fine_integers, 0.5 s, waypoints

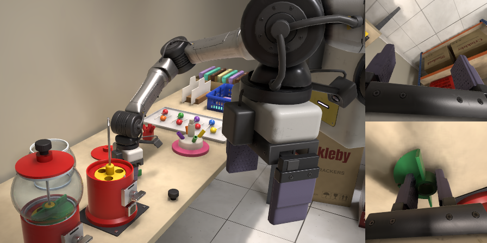R 445 -345 23, 0 0 -100, -37 93 0, 31. L 423 398 426, 0 0 -100, 0 100 0, 94. Base. Camera 628 731 649, -29 -88 -38, -95 30 4
44530,-34459,2310,5847,-30853,20,3119,42281,39828,42555,16,-31415,-5,9400,0,0,0

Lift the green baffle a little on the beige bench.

44563,-34518,3058,-6870,-30627,-15,2475,42299,39806,42584,14,-31419,-5,9400,5,-1,-4
